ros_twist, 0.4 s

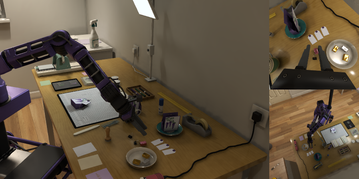R 735 112 79, 53 27 -80, 23 -96 -17, 28. Camera 976 -808 710, -27 87 -41, 95 30 1

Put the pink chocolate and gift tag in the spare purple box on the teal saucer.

twist: {linear: {x: -0.029, y: -0.024, z: -0.047}, angular: {x: -0.24, y: -0.13, z: 0.59}}
gripper: {position: 0.028}
